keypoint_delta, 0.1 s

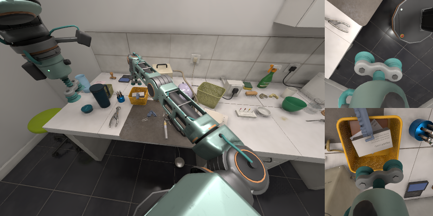R -196 449 706, -11 98 15, -99 -10 -13, 40. L -244 189 248, 7 100 3, 27 2 -96, 40. Camera 606, 0 71 71, 100 0 0

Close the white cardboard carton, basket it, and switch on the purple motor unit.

R500500500500501499500501499 L500500500
